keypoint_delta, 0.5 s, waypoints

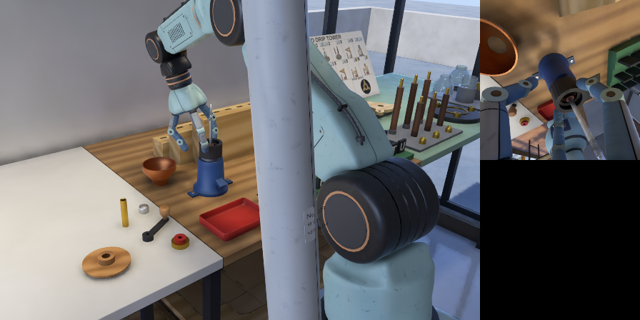R -85 423 1019, 32 94 -6, 93 -33 -18, 67, tips 0 -47 146, 34 19 150, -34 16 149. Base. Camera 552, 1 42 91, 100 -3 0

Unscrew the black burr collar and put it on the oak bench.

R527502438509495509423505651t500499500i490496498m512498498 B500500500
